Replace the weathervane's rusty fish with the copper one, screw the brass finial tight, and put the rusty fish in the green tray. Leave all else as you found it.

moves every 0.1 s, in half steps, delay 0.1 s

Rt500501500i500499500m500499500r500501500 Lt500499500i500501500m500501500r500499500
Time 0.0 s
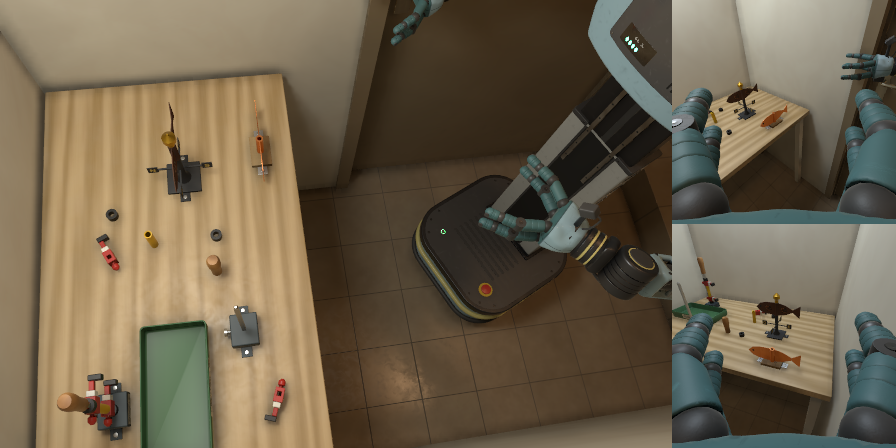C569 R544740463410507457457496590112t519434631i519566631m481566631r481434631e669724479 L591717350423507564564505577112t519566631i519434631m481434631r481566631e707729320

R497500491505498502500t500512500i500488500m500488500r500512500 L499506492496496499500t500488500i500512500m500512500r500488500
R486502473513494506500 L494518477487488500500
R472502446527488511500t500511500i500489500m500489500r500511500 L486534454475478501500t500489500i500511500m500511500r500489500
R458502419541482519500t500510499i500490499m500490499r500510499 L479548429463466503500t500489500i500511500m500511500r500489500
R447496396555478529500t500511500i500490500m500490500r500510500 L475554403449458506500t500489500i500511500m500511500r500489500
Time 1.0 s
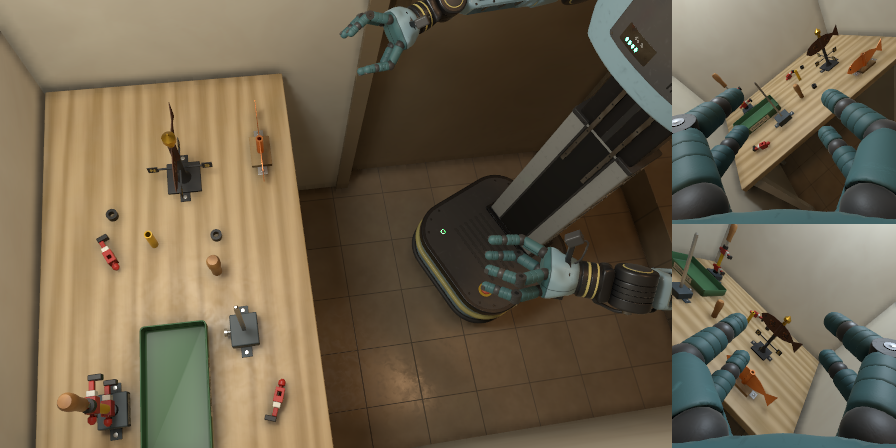C569 R529737432417506444454435561058t519464631i519539631m481539631r481461631e650732485 L584729320404521519528554580059t519536631i519461632m481461632r481539631e713726318

R464432377575486577500t500503500i500495500m500495500r500505500 L506472404416470532500t500488500i500512500m500512500r500488500
R472424382572490582500t500502499 L508460423417476534500t500489500i500512500m500512500r500488500
R485418387567492586500t500507499i500492499m500492499r500508499 L509450443417484534500t500494500i500511500m500511500r500489500
R494414389564492588500t500501499i500497499m500497499r500503499 L512446462419492534500t500496499i500506499m500506499r500494499
R507414391559494592500t500499501i500499500m500499500r500501500 L512446481420498533500t500496499i500505499m500505499r500495499
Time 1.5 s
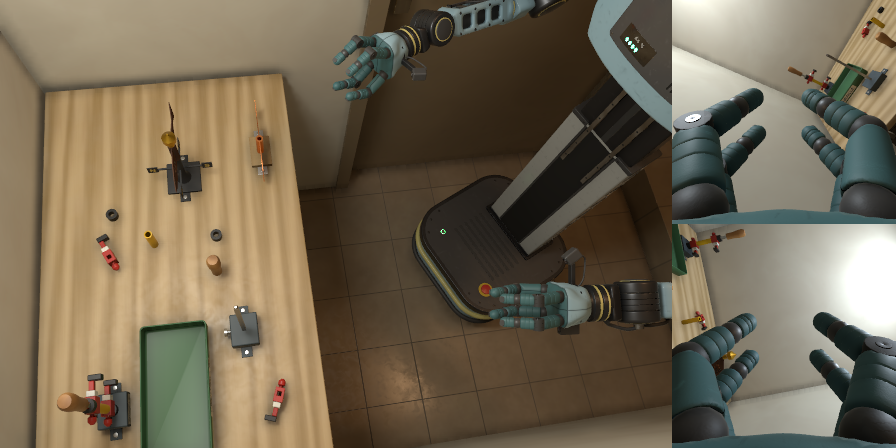C569 R522723407422492438499401514042t519472631i519530631m481530631r481470631e632738481 L585722302400501494499593537029t519522631i519477632m481477632r481523632e716724317

R519412393555494595500t500497501i500502500m500502500r500498500 L513448500420504531500t500492498i500511497m500511497r500489497
R532416395550494597500 L512454517422510530500t500500501i500501500m500501500r500499500
R544420397548492598500 L513462529423514528500t500502501
R557426399544492599500 L513472542424518525500t500504501
R568434399541490602500 L514482550425522523500
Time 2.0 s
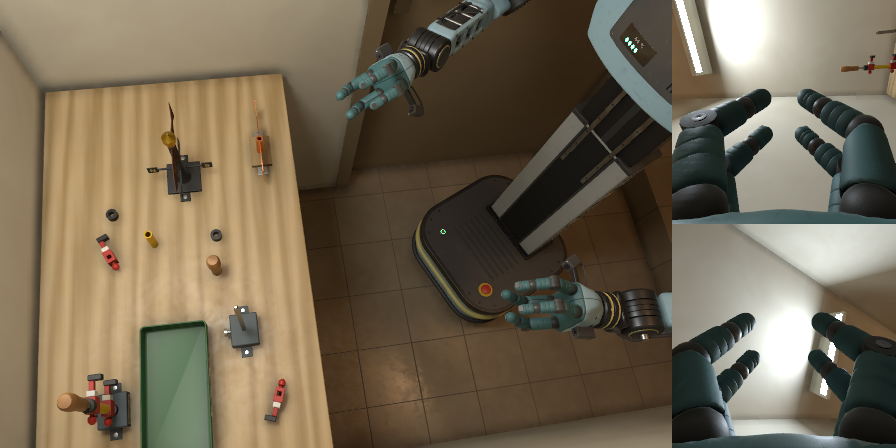C569 R528704382441467426566428479045t519469631i519530631m481530631r481470631e610736480 L587712304403478507477595478023t519520631i519481631m481481631r481519631e716712306

R579446401539488603500 L514496557426526518500i500499500m500499500r500501500
R586458403537486603500 L514508561427528516500
R595472408535484602500 L514524561428530511500
R602486410533482603500e405444490 L514536561428532507500
R605504415531480604500 L512548557430532502500
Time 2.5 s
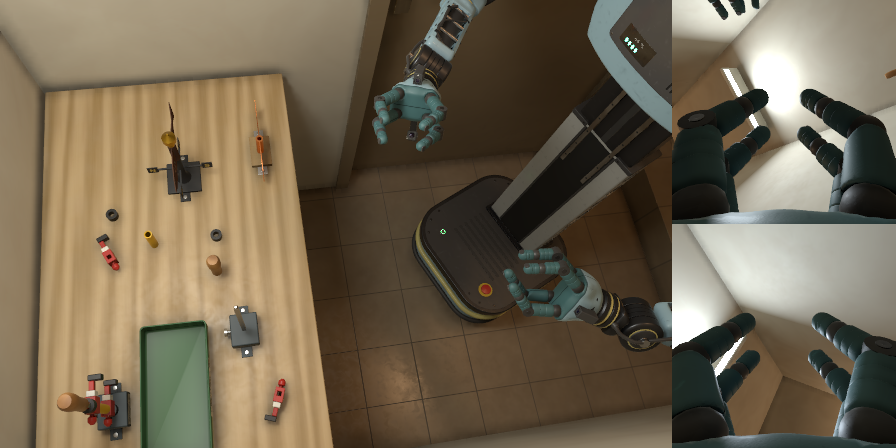C569 R544696364472457414596489475045t519469631i519530631m481530631r481470631e595730479 L590713315409478534461573444025t519520631i519480631m481480631r481520631e714706301

R607518421531476604500 L513558553432534499500
R606536428530474602500 L510570545432532495500
R603552433530472602500 L509578537433532492500
R597570439532468601500 L508584527436530487500
R591582446532466601500 L507588519436528483500
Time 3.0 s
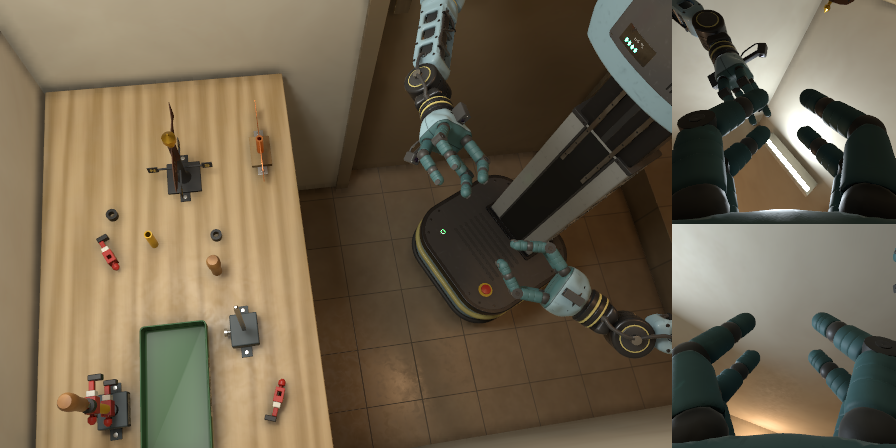C569 R569703346518474405576565497045t519469631i519531631m481531631r481470631e576717473 L592729326421505561446539426025t519520631i519480631m481480631r481520631e708701296

R580594456534464600500 L505590509439526479500
R568606465536464600500 L504590499441524477500
R552614473537462597500 L501586491442522474500
R536618481541462596500 L498584484443520472500
R516618490543462595500 L496576476445518471500
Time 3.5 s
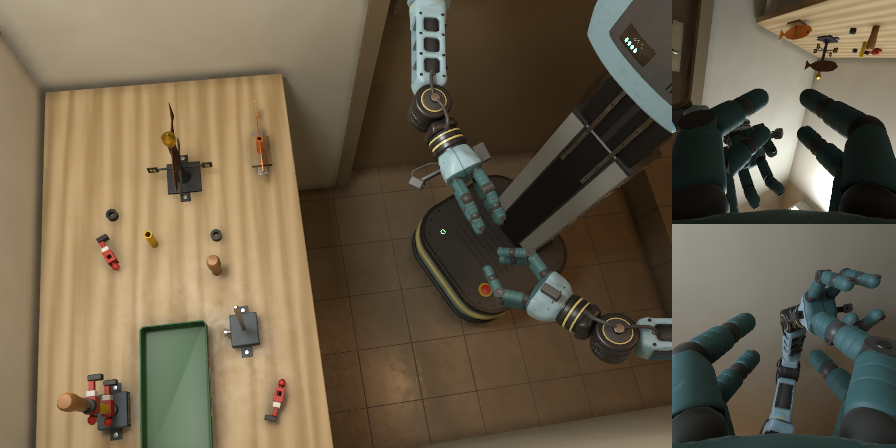C569 R582723338544514411522594526045t519469631i519531631m481531631r481470631e567705464 L592746326434539564438519424025t519520631i519480631m481480631r481520631e702699294

R497616499545462594500e465392415 L491570469446514468500
R476610504547462594500 L488560466450512467500
R459600510548464593500 L483548464452508466500
R440586515552468592500 L479536465454506466500
R424568519555470593500 L475524466454502466500
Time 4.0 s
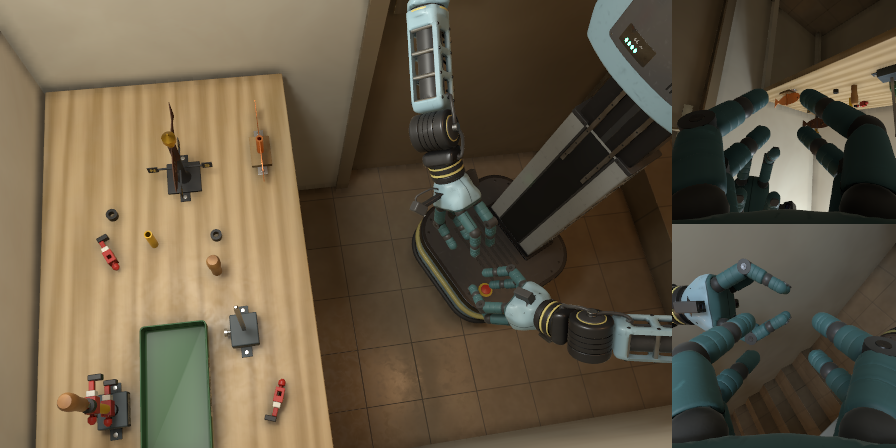C569 R580748338538567436454574549045t519469631i519531631m481531631r481470631e560685447 L590761319452572550433507426025t519520631i519480631m481480631r481520631e691696292

R413546519553474589500 L473510472456500467500
R409524518550478586500 L470496477461498469500
R416506515544484574500 L472488482467498474500
R430492512534490560500 L475482490474498480500
R454488508523494541500 L484486497483498487500
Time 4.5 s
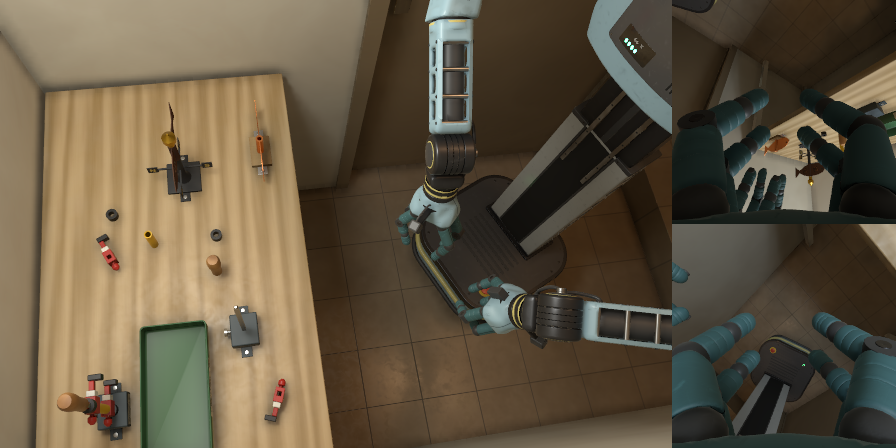C569 R561756342497595468417516554045t519469631i519531631m481531631r481470631e565667428 L585762313470591528434502425025t519520631i519480631m481480631r481520631e676691292

L492490501
R495496504
R501500504503500503500
hold
hold
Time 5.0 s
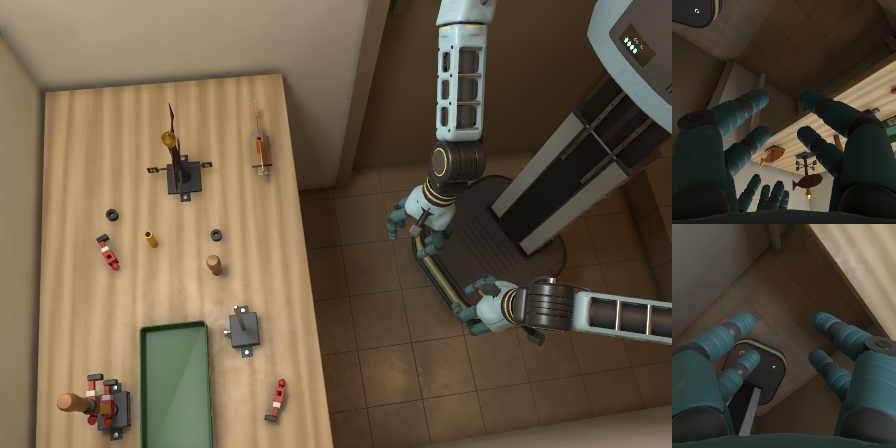C569 R556755342484596475415500553045t519469631i519531631m481531631r481469631e568663423 L583761312474594523434500425025t519520631i519480631m481480631r481520631e672690293

hold
hold
R504498505 L502498506
L503496508
R504498505
hold
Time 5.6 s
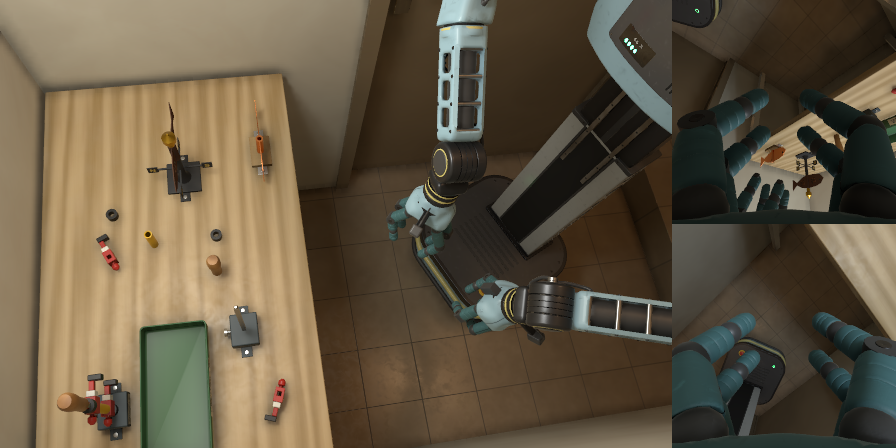C569 R556755343484596476415500553045t519469631i519531631m481531631r481469631e569663422 L584761312474594523434500425025t519520631i519480631m481480631r481520631e672690293

R503498503
hold
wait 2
B503500497
B508501493
B514501487
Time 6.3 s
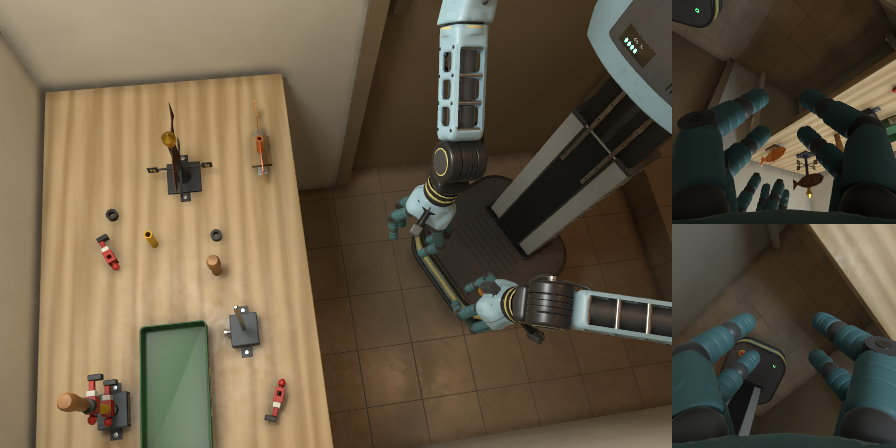C569 R556755343484596476415500553045t519469631i519531631m481531631r481469631e568663423 L583761313474594523434500425025t519520631i519480631m481480631r481520631e671690293

B520502482
B525502478
B529503474
B534502469
B538503465
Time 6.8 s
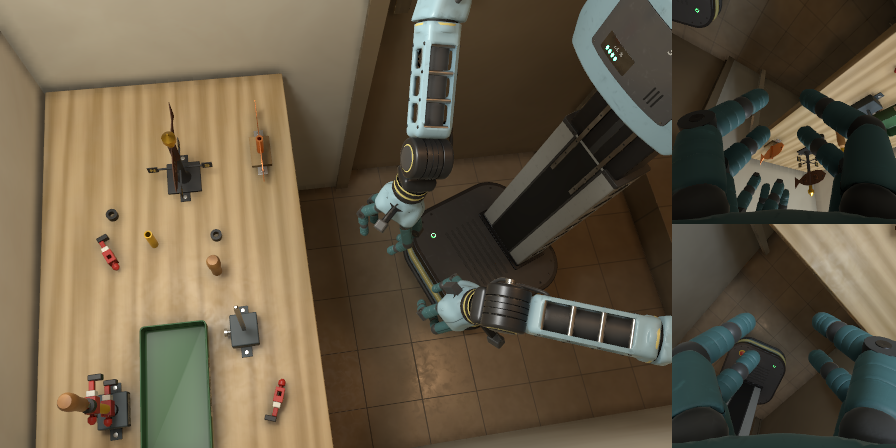C569 R538755345482596477421500561045t519469631i519531631m481531631r481469631e557663424 L562761313476594525427500431025t519520631i519480631m481480631r481520631e648690285

B542503462
B545503459
B549503456
L499500503 B551503454
B552503453
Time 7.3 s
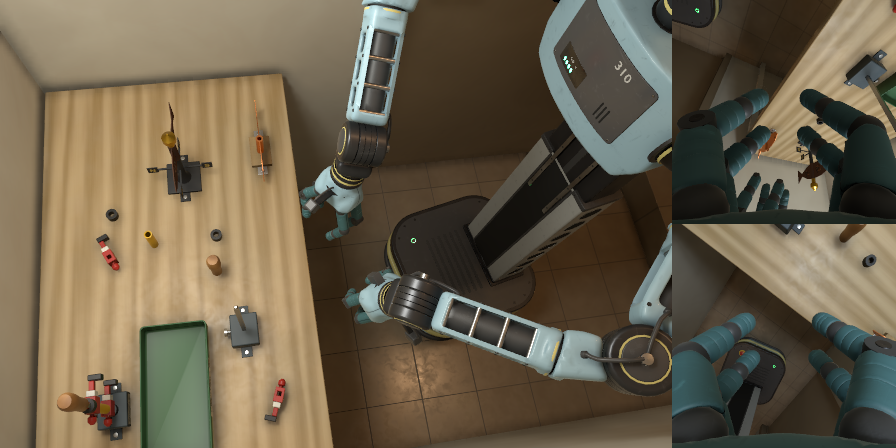C569 R512755352479596480430500571045t519469631i519531631m481531631r481469631e544663427 L531761317480594528419500442025t519520631i519480631m481480631r481520631e617690278

B553503452
B554503451
B555503451
B554503451
B553504452
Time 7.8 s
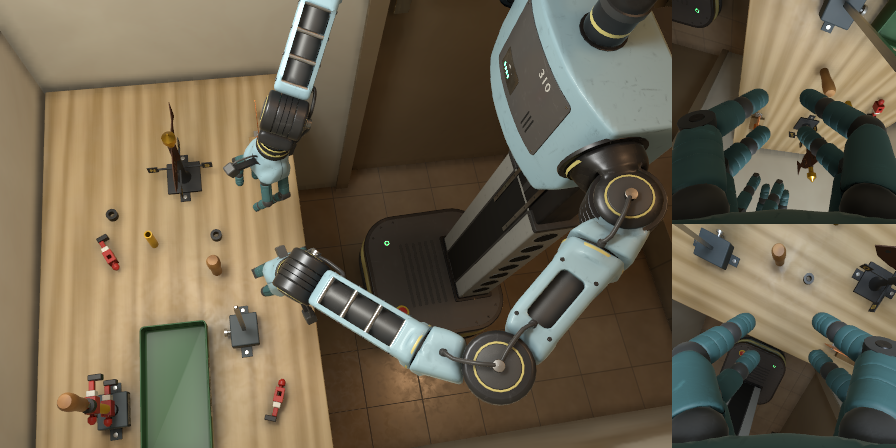C569 R479755367476596484444500583045t519469631i519531631m481531631r481469631e524663434 L491761328485594531409500457025t519520631i519480631m481480631r481520631e569690275

B551503454
B548503456
B545503459
B542503461
B539503465
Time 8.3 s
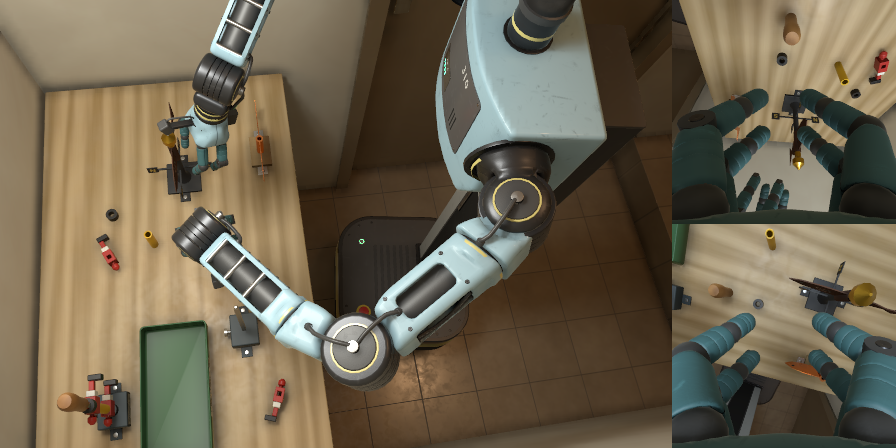C569 R449755387474596488459500591045t519469631i519531631m481531631r481469631e504663446 L455761346491594533403500474025t519520631i519480631m481480631r481520631e518690281

B535503469
B530502473
B525502477
B520502482
B515501486
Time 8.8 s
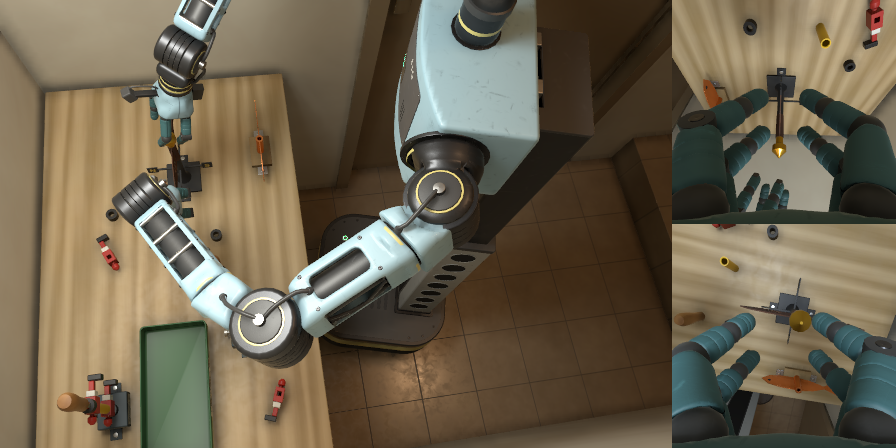C569 R436755398473596491468500595045t519469631i519531631m481531631r481469631e497663452 L438761358494594534401500483025t519520631i519480631m481480631r481520631e496690286

B509500491
hold
hold
hold
hold
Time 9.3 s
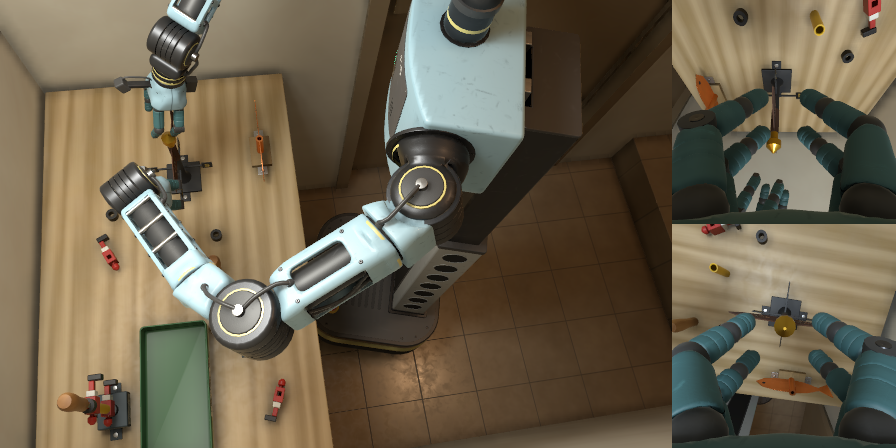C569 R434755402472596491470500595045t519469631i519531631m481531631r481469631e494663455 L434761361495594534401500485025t519520631i519480631m481480631r481520631e489690289

hold
hold
hold
hold
hold
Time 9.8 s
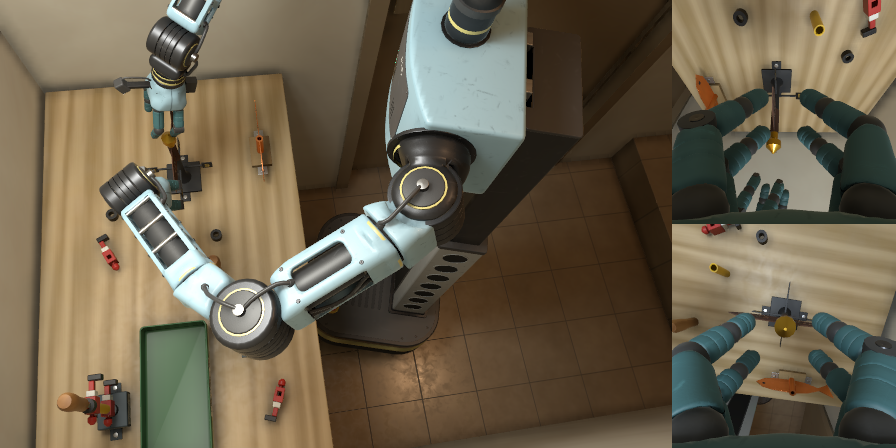C569 R433755402472596491470500595045t519469631i519531631m481531631r481469631e494663455 L434761361495594534401500485025t519520631i519480631m481480631r481520631e489690289

R504498501495522498500t500506500i500494500m500494500r500506500e498520505
R503500501487546494500t500504499i500495499m500495499r500505499
R501504504481580488500t500515496i500478494m500478494r500522494
R501506504475608484500t500505500i500495500m500495500r500505500
R501510504473626478500t500504501i500497501m500497501r500503501
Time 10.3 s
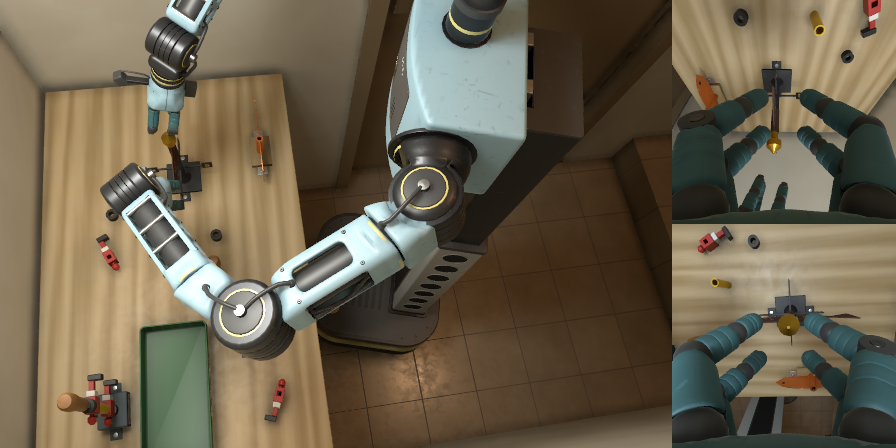C569 R433755402474596492498507600025t519479630i519520629m481520629r481480629e494665456 L434761361495594534401500485025t519520631i519480631m481480631r481520631e489690289

R503512501473634478500t500499502i500501502m500501502r500499502
R502518499477638477500t500513495i500481493m500481493r500519493
R502522499480638475500t500502500i500499501m500499501r500501501
R501526502485640476500t500508498i500489497m500489497r500511497
R501528502487640477500t500494502i500509503m500509503r500491503
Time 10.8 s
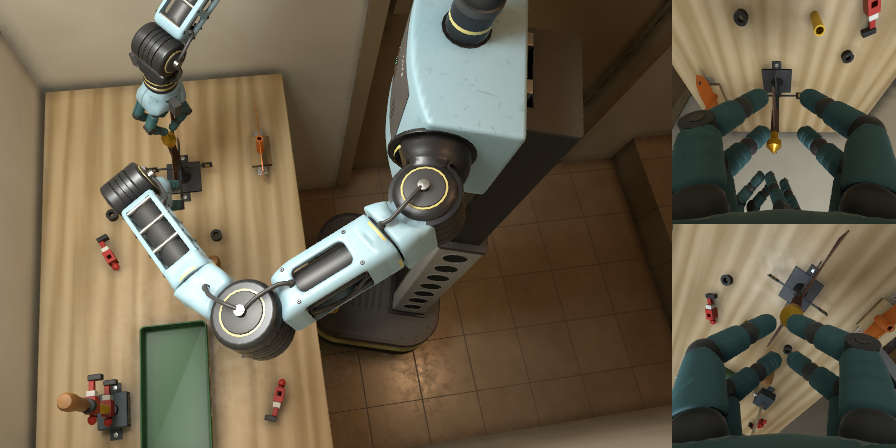C569 R433759402485599495581515557010t519485629i519511628m481511628r481489628e493669451 L434761361495594534401500485025t519520631i519480631m481480631r481520631e489690289

R503530501493640479500i500507502m500507502r500493502
R503532501495640481500
R503534501496640484500t500498501
R503534501498640488500e504550464
R503532501500640494500e505550473
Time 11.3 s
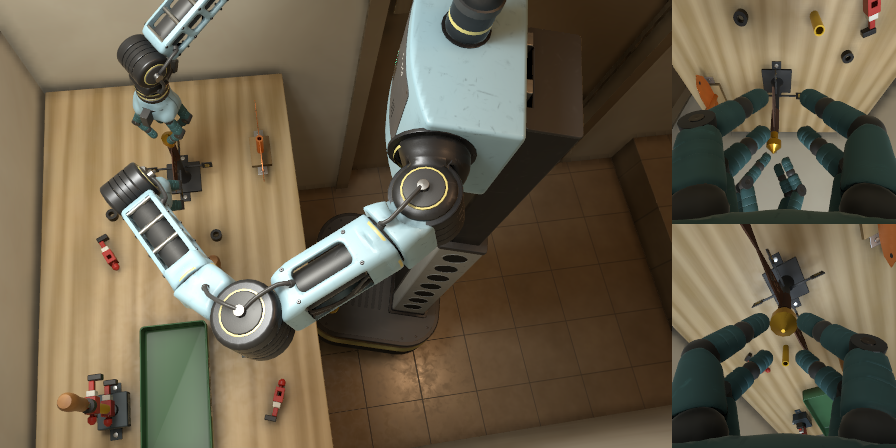C569 R433766402497600499592502462022t519481631i519518631m481518631r481482631e492677443 L434761361495594534401500485025t519520631i519480631m481480631r481520631e489690289

R505532502501640496500e504546475
R503530503501642497500
R503528503500642500500
R503522501500642500500
R505518502501642502500
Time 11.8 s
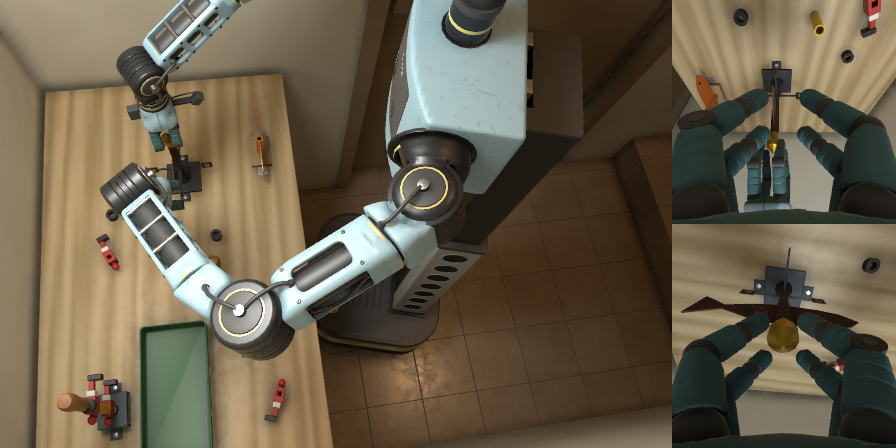C569 R433772402500600500518500402022t519481631i519519631m481519631r481481631e493685438 L434761361495594534401500485025t519520631i519480631m481480631r481520631e489690289

R505512502500640500500
R505508502500634500500
R505504502498596501500
R503500503499554503500
hold
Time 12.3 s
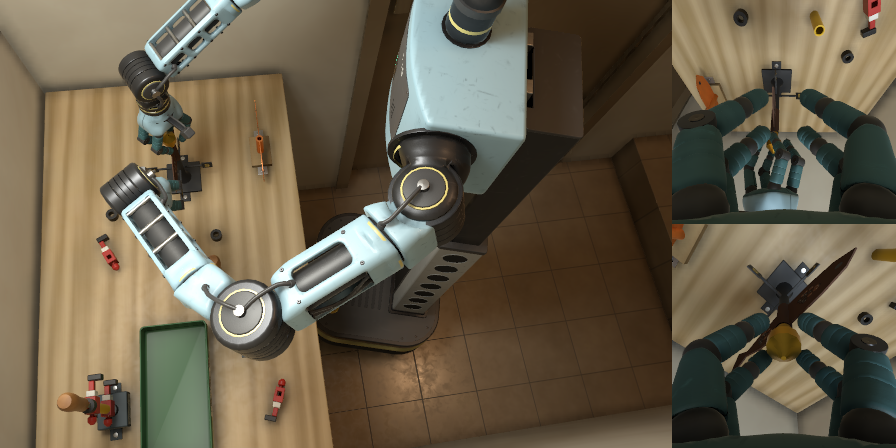C569 R433775402500600500436500423022t519481631i519519631m481519631r481481631e494686436 L434761361495594534401500485025t519520631i519480631m481480631r481520631e489690289

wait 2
R505498502500500500500
hold
Rt500505500i500495500m500495500r500505500
R505498502499498498500
R503498503501496497500t500505500
R503498501502494499500t500505500i500495500m500495500r500505500
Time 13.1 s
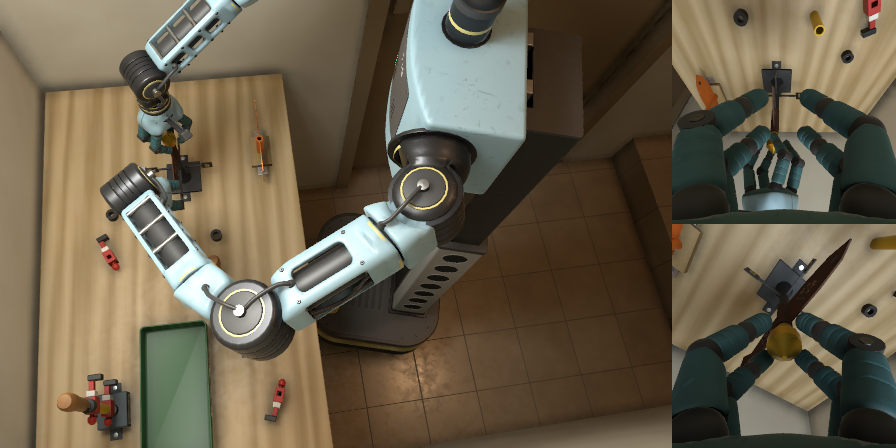C569 R433775402500600500432500426016t519484631i519516631m481516631r481484631e494686436 L434761361495594534401500485025t519520631i519480631m481480631r481520631e489690289

R503498501500494500500t500505500i500495500m500495500r500505500
R505498502500494500500t500505500i500495500m500495500r500505500
R505498502500494500500t500501500i500495500m500499500r500499500
R505498502500492500500t500499500i500498500m500501500r500499500
R505498502500486500500t500508497i500489495m500487495r500513495
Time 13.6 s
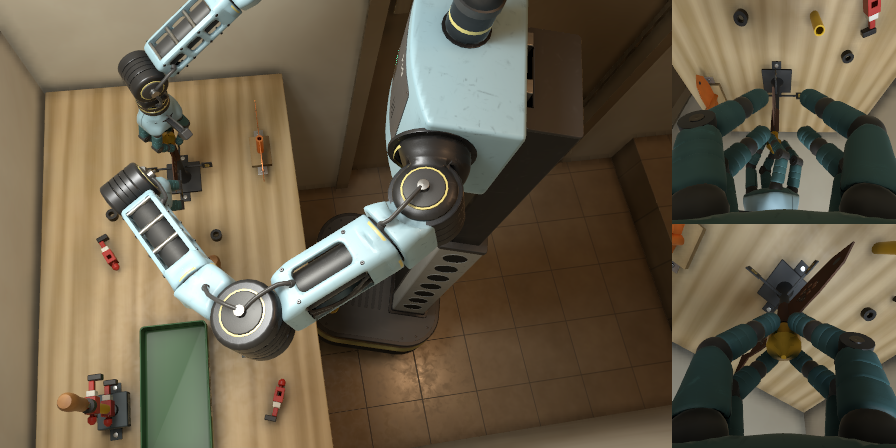C569 R433775402501600500435501424005t519489631i519511631m481512632r481488632e494687435 L434761361495594534401500485025t519520631i519480631m481480631r481520631e489690289

R505498502500474500500t500515493i500480489m500478489r500523489
R505498502498446501500t500515493i500479488m500477488r500524488
R505498502498408501500
R505496502498374501500t499511494i500480489m500479488r500521488
R507494502500354500500t499513493i500476486m500478487r500525486
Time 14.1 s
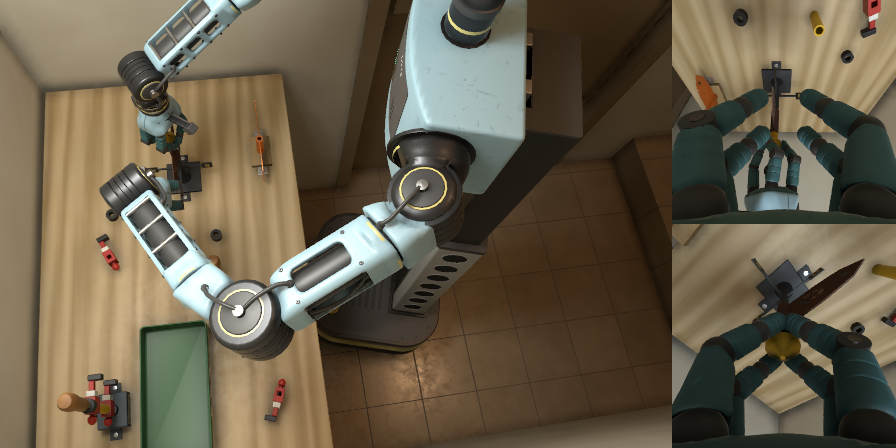C569 R433775402501600500458500409000t520495629i519507630m481506629r481491630e494687436 L434761361495594534401500485025t519520631i519480631m481480631r481520631e489690289

R508494504500346500500t499513493i500473484m500478486r500527484
R508494504500344500500t499513492i500471482m500479485r500528482
R506494506498342501500r500529482
R506494504498342501500m500478485
R504494505498342501500t499498503i500497501m500502503r500503501
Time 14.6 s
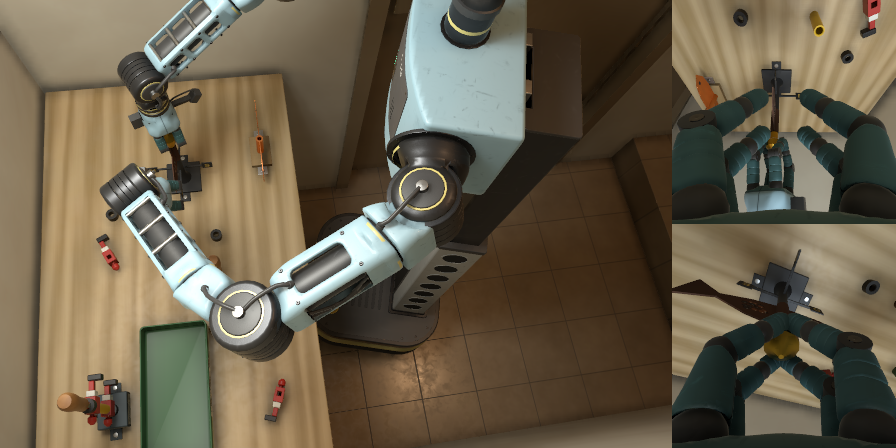C569 R433775401501600500558500418000t520498628i519508630m481502628r481492630e494688436 L434761361495594534401500485025t519520631i519480631m481480631r481520631e489690289

R504494505500344500500
R504494505501344502500
R503496503500344500500t498502499i500491496m500494497r500509496
R503498503498344501500t498511494i500479488m500482490r500521488
R503498503498344501500t498518490i500469480m500472482r500531480
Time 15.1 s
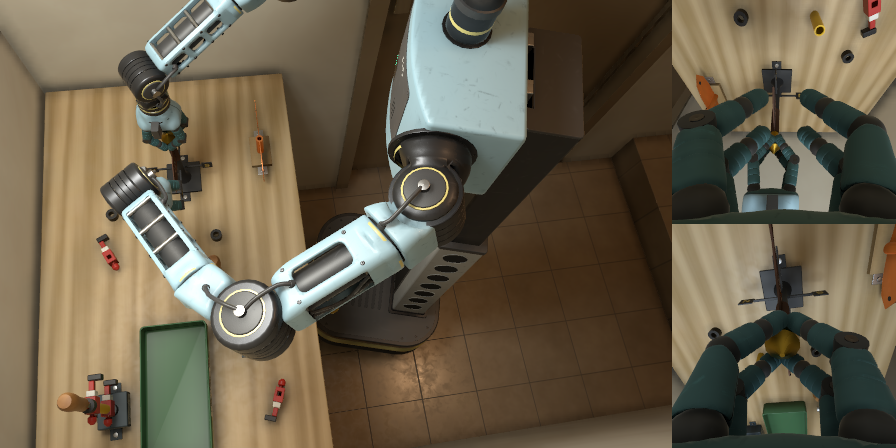C569 R433775402501600501599499515000t521496630i519509632m481504631r481492632e494689437 L434761361495594534401500485025t519520631i519480631m481480631r481520631e489690289

R503496503498344501500t498518489i500467478m500471480r500532478
R503496501498344501500i500468479
R503496501500344500500
R503496501500344500500
R504496501500344500500r500532479
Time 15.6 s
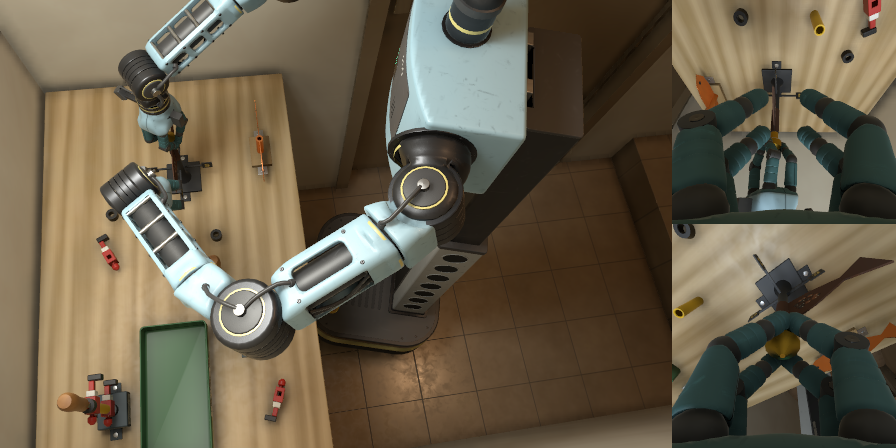C569 R433775402501600500532500595000t521498629i519508632m481503630r481493632e494690438 L434761361495594534401500485025t519520631i519480631m481480631r481520631e489690289

R504496499498344501500
R504496499497344499500
R504496499497344499500
R506496498500344500500
R506496498500344500500
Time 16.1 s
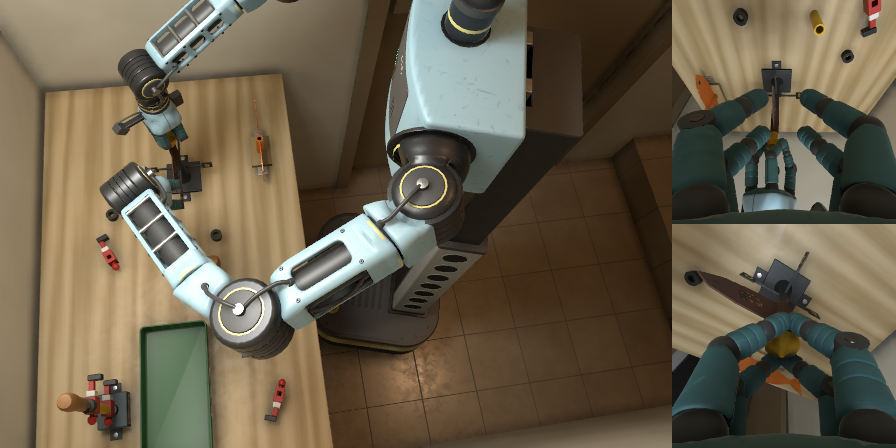C569 R433775402500600500430500571000t520499629i519508632m481503630r481493632e494690439 L434761361495594534401500485025t519520631i519480631m481480631r481520631e489690289

R506496498500344500500
R508494497499344498500
R508494499500370500500
R508496499500418500500
R508496499500460500500
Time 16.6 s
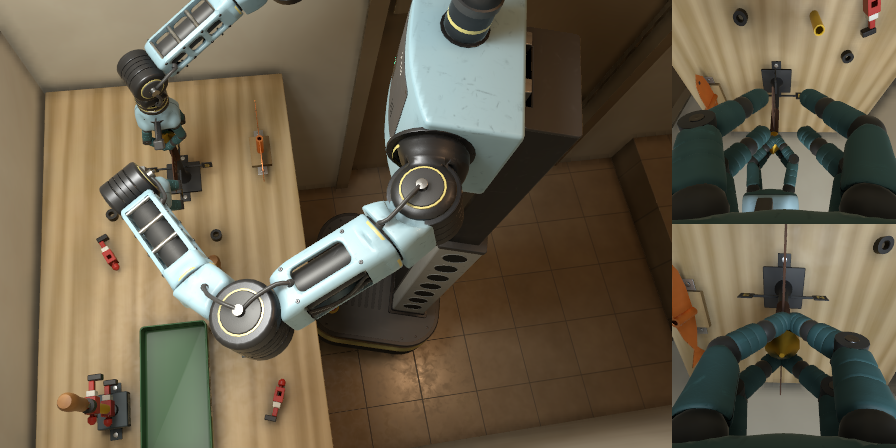C569 R432775402500600500404500472000t520499629i519508632m481503630r481493632e495691439 L434761361495594534401500485025t519520631i519480631m481480631r481520631e489690289

hold
hold
hold
R507498502
hold
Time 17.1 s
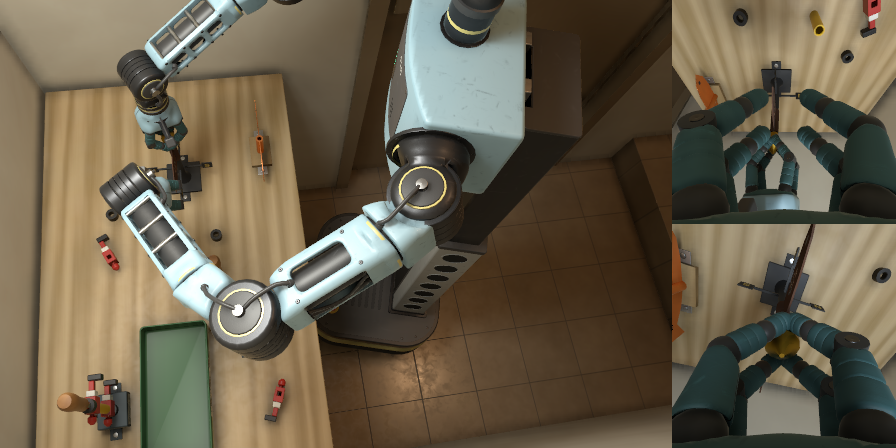C569 R432775402500600500410500456000t520499629i519508632m481503630r481493632e495691439 L434761361495594534401500485025t519520631i519480631m481480631r481520631e489690289

hold
hold
R507496502500504500500
R509496501500506500500t499511494i500474484m500478486r500526484
R509494501500506500500t499497499i500491494m500496495r500508494
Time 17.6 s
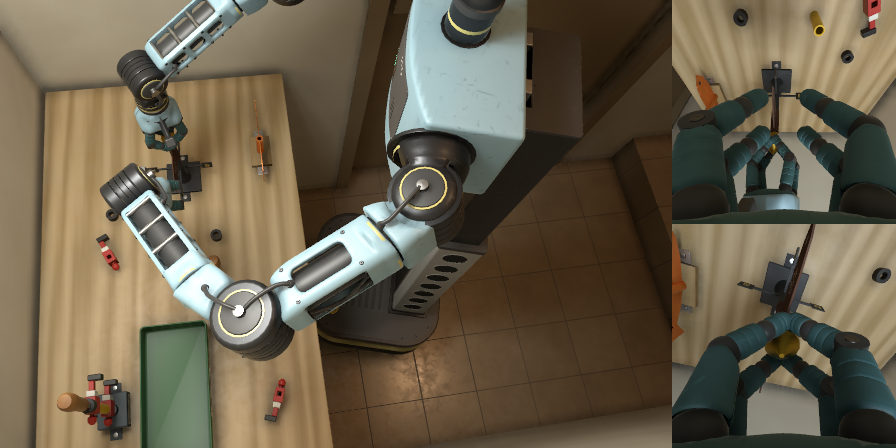C569 R432775402500600500410500456000t520499629i519508632m481503630r481493632e495691438 L434761361495594534401500485025t519520631i519480631m481480631r481520631e489690289

R509496501500506500500t499485502i500506499m500512500r500493499
R509496501500508500500t499483502i500510500m500516501r500489500
R509494501500512500500t499484503i500511501m500517502r500488501
R507494502500522500500t499489502i500510501m500514502r500490501
R505498502500538500500t499498501i500503500m500505501r500497500
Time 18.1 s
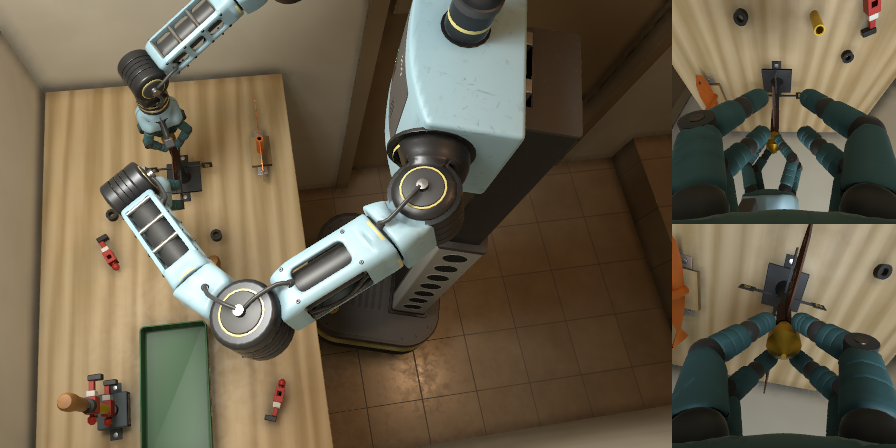C569 R433774402500600500408500460016t519484631i519516631m481515631r481484631e495691439 L434761361495594534401500485025t519520631i519480631m481480631r481520631e489690289

R503500503500574500500i500499500m500499500
R503500503500610500500t500503500r500502500
R503498503500638500500m500497500
R505498502500650500500t500502500r500502500
R505498502501654502500m500498500
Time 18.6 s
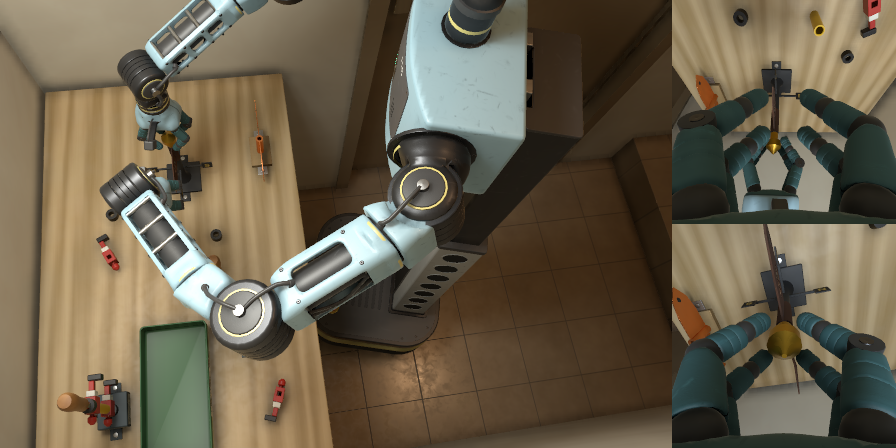C569 R433774402501600500401501514020t519482631i519518632m481519631r481482631e495691439 L434761361495594534401500485025t519520631i519480631m481480631r481520631e489690289

R504498501501654502500
R505498502501656502500
R505498502500656500500
R503498503500656500500
R503498503500656500500
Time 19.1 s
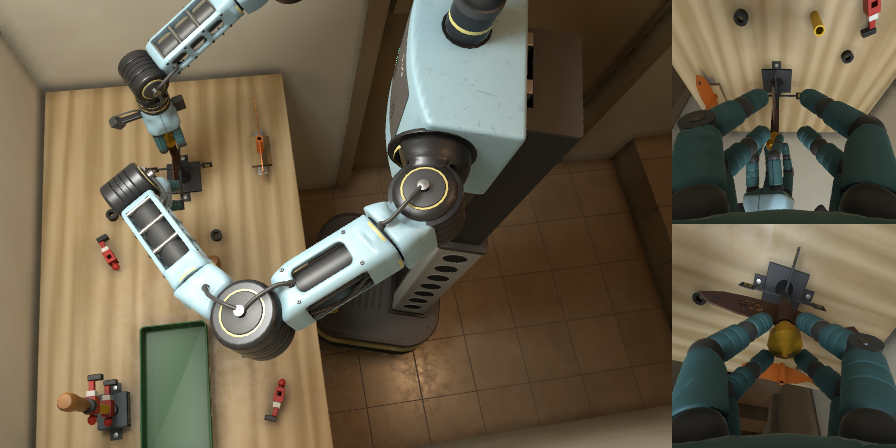C569 R433774402500600500478500597018t519483631i519517632m481517631r481483631e494691439 L434761361495594534401500485025t519520631i519480631m481480631r481520631e489690289

R505498502501656502500
R505498502501656502500
R505498502500654500500
R505498502500654500500
R504498501500656500500
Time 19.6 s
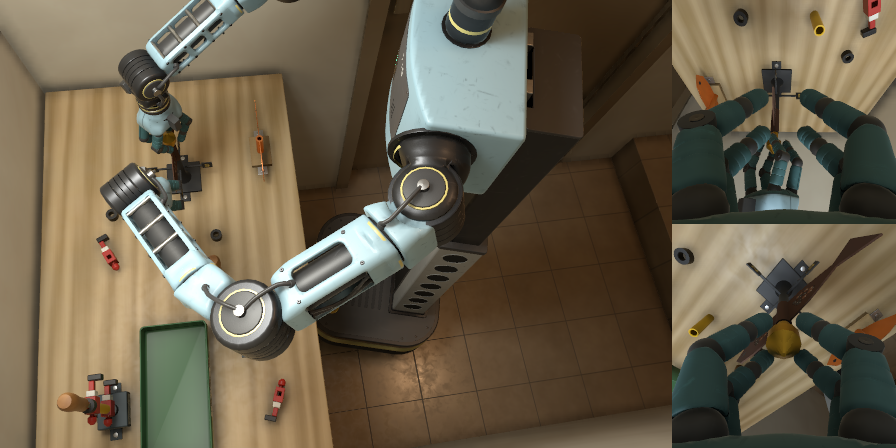C569 R433774402500600500569500572018t519483631i519517632m481517631r481483631e494690439 L434761361495594534401500485025t519520631i519480631m481480631r481520631e489690289

R504498501502656499500
R503496501500656500500e500496487
R505498502500656500500
R503496503501656502500
R505498502500656500500
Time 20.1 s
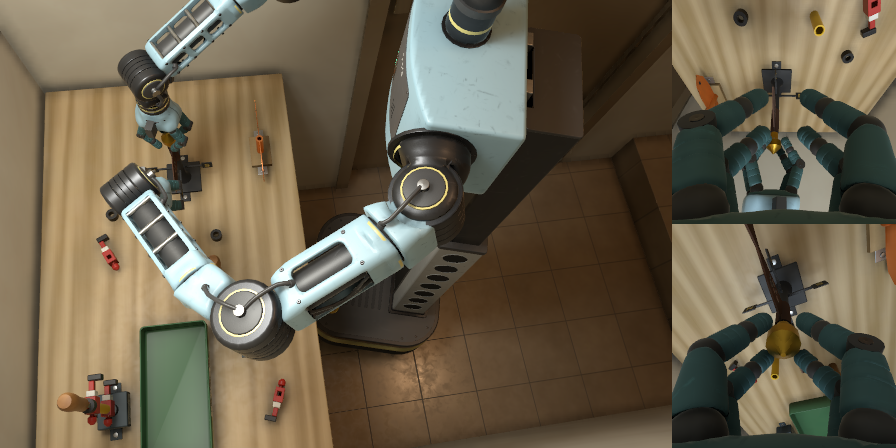C569 R433774402500600500592500461018t519483631i519517632m481517631r481483631e494689438 L434761361495594534401500485025t519520631i519480631m481480631r481520631e489690289

R505498502500654500500
R505498502500654500500
R505498502500656500500
R505498502500656500500
R505498502500656500500
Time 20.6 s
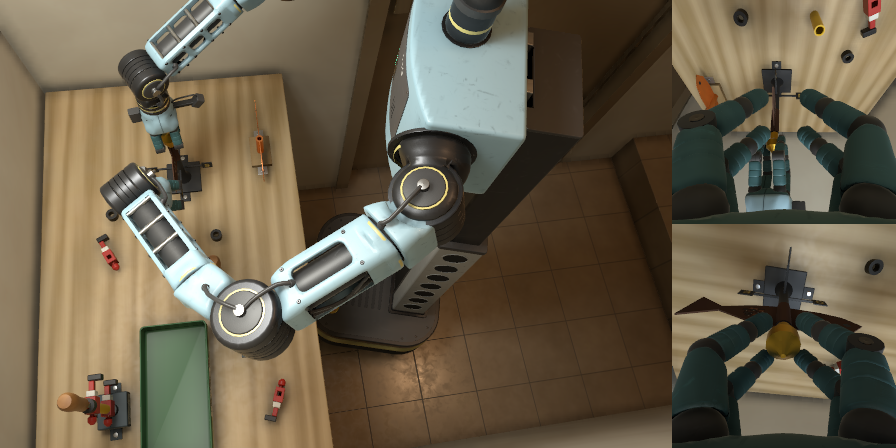C569 R433774402500600500519500402018t519483631i519517632m481517631r481483631e494689438 L434761361495594534401500485025t519520631i519480631m481480631r481520631e489690289

R503498503500648500500
R503498503500606500500
R503498503500560500500
hold
hold
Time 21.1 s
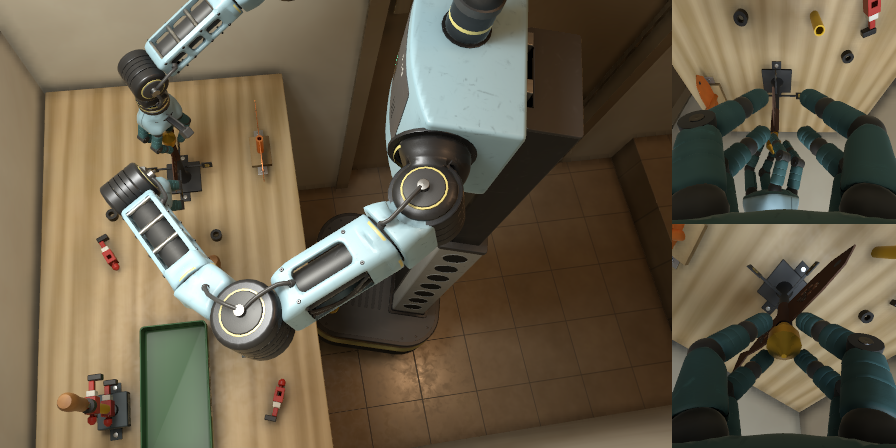C569 R433774402501600500436500423018t519483631i519517632m481517631r481483631e494689438 L434761361495594534401500485025t519520631i519480631m481480631r481520631e489690289

hold
hold
R505498502501488502500t500506500i500494500m500495500r500506500
R505498502501470502500
R505496502499430503500i500494500m500495500
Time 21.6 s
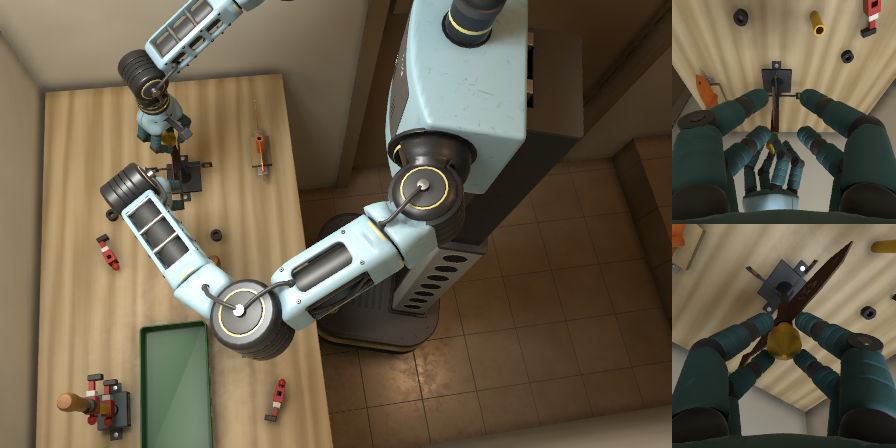C569 R433774402500600500436500423013t519486632i519515632m481515631r481485631e494689438 L434761361495594534401500485025t519520631i519480631m481480631r481520631e489690289

R503496503500390500500t500503498i500495498m500495498r500505498
R504496501500362500500t500501500i500498500m500497500r500503500
R504498501500350500500t500501500
R504498501500344500500i500498499m500499499r500502499
R505498502500342500500t500505498i500492497m500493497r500508497
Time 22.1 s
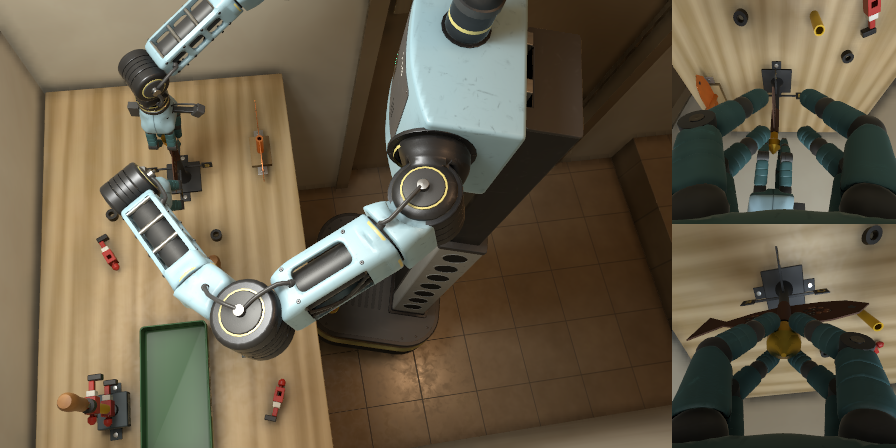C569 R433774402500600500511500401006t519490631i519512632m481511631r481488632e494689439 L434761361495594534401500485025t519520631i519480631m481480631r481520631e489690289

R505498502500342500500t500506497i500489495m500490496r500511495
R505498502500342500500t500505498i500492497m500493498r500508497
R505496502500342500500t499502499i500495498m500496499r500505498
R505496502500342500500i500496499m500497499
R505496502500342500500t499501500i500497499m500498499r500503499
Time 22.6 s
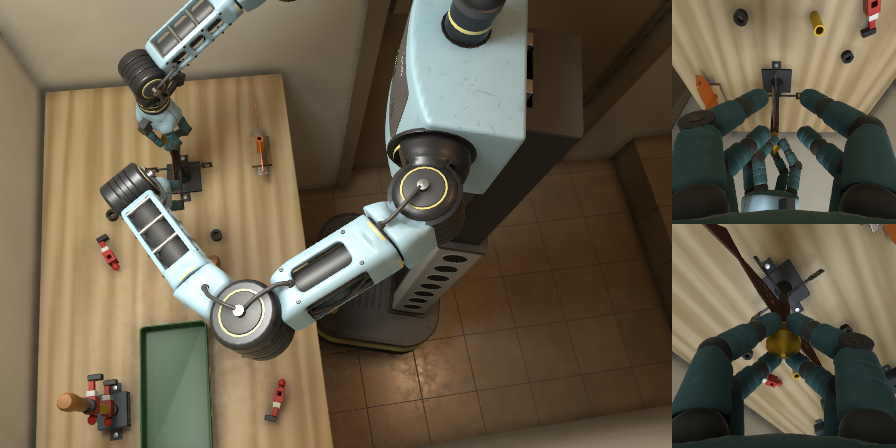C569 R433774402500600500594500466003t519491631i519510631m481509631r481490631e494690439 L434761361495594534401500485025t519520631i519480631m481480631r481520631e489690289

R505498502501342502500i500498499m500499499
R504498501501344502500t500501500r500502500
R504498501500344500500m500499500
R504498501500342500500i500498500
R505498502500342500500m500499500
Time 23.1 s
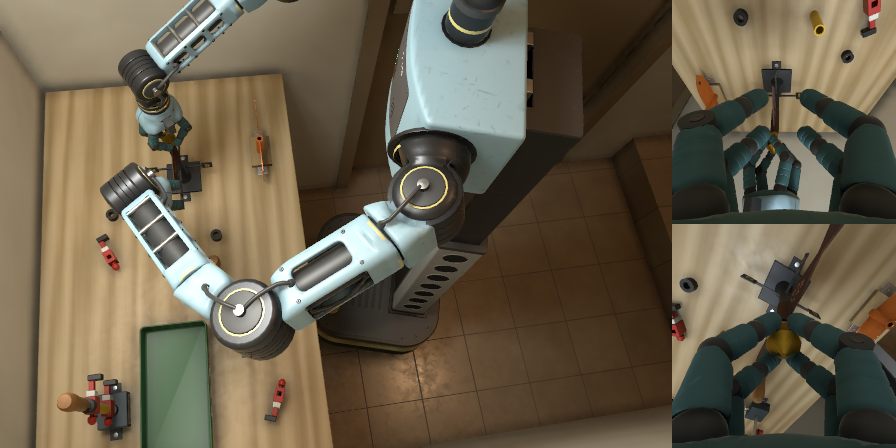C569 R433774402500600500572500569004t519491631i519510631m481510631r481490631e494690439 L434761361495594534401500485025t519520631i519480631m481480631r481520631e489690289

R505498502500342500500
R505498502500342500500t499500500
R505498502500342500500m500499500r500501499
R505498502500342500500
R504498501500342500500
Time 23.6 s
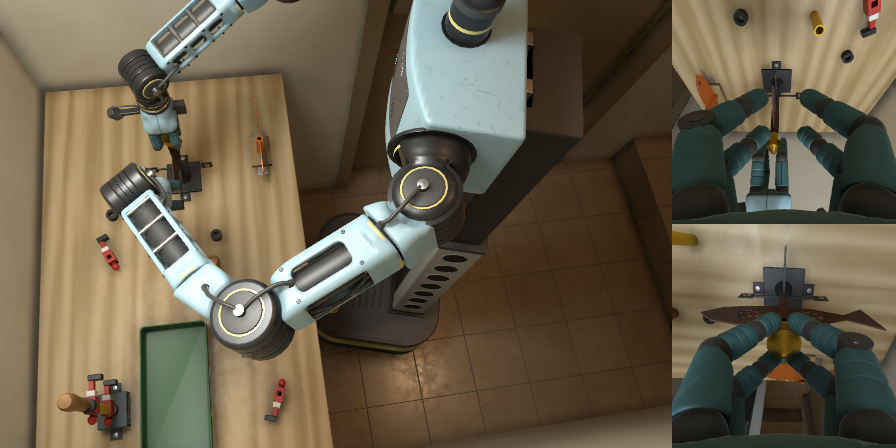C569 R433774402500600500470500595004t519491631i519511632m481510631r481490631e494691440 L434761361495594534401500485025t519520631i519480631m481480631r481520631e489690289

R504498501500342500500
R504498501500342500500i500498499
R505498502500342500500
R505498502500342500500
R505498502500350500500
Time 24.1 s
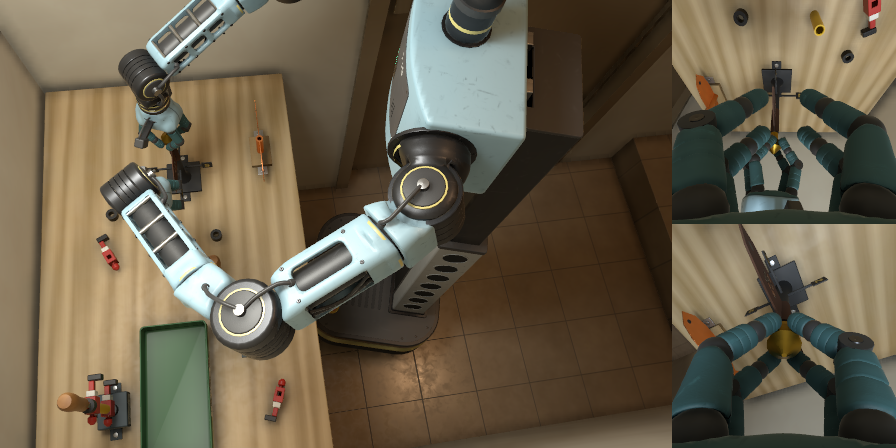C569 R433774402500600500401499515004t519491631i519511631m481510631r481490631e495691440 L434761361495594534401500485025t519520631i519480631m481480631r481520631e489690289

R504498501500392500500
R504498501500440500500
hold
hold
hold
